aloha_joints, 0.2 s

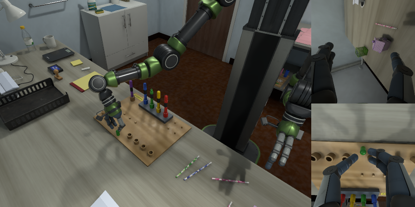R joints 25 41 48 37 -105 71, 642 -408 69, -1 0 -100, 0 -100 0, 22, tips 0 -20 145, 12 19 146, -12 20 147. L joints 0 -3 132 0 -110 0, 546 222 229, 86 0 -51, -51 0 -86, 126, tips 0 75 145, 12 -74 147, -12 -74 147. Torso joints 600. Base. Camera 1047 142 775, -60 -46 -65, -60 80 -1
[0.005, -0.050, 2.313, 0.001, -1.924, -0.003, 1.00, 0.000, 0.075, 0.145, 0.012, -0.074, 0.147, -0.012, -0.074, 0.147, 0.431, 0.720, 0.841, 0.652, -1.837, 1.232, 0.18, 0.000, -0.020, 0.145, 0.012, 0.019, 0.146, -0.012, 0.020, 0.147, 0.600, 0.000, 0.000, 0.000]

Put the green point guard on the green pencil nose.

[0.005, -0.050, 2.310, 0.002, -1.923, -0.003, 1.00, 0.000, 0.075, 0.145, 0.012, -0.074, 0.147, -0.012, -0.074, 0.147, 0.432, 0.719, 0.840, 0.652, -1.835, 1.230, 0.17, 0.000, -0.020, 0.145, 0.012, 0.019, 0.147, -0.012, 0.020, 0.147, 0.600, 0.000, 0.000, 0.000]
